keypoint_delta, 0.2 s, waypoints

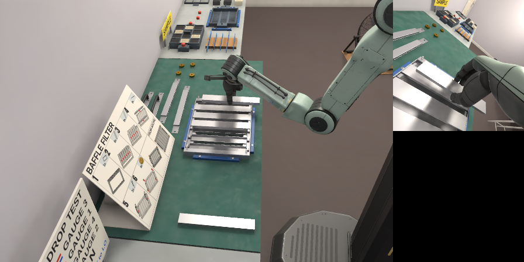R 89 897 1178, 0 100 1, 15 -1 99, 31, tips 19 30 149, 30 80 150, 8 80 149, -13 51 68. Base. Camera 976, -4 67 74, 100 6 0

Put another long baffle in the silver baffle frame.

R479500446502500512497501482t501519495i499490497m499491497r500499501 B500500500
